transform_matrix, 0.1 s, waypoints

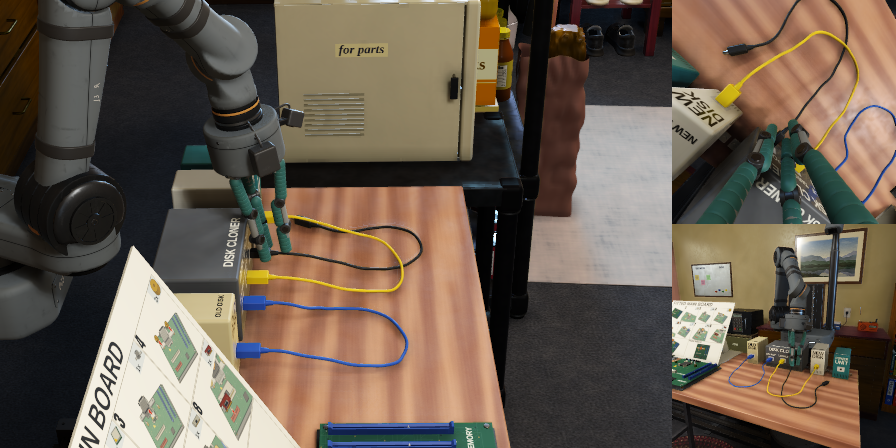R 426 89 905, 17 0 -99, 99 -1 17, 22. Camera 543 -1190 1727, -2 85 -52, 100 1 -2
matrix: 0.014 0.986 0.166 0.426 1.000 -0.014 0.003 0.089 0.006 0.166 -0.986 0.905; gripper: 0.022

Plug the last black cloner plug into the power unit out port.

matrix: 0.015 0.987 0.159 0.427 1.000 -0.016 0.002 0.088 0.004 0.159 -0.987 0.905
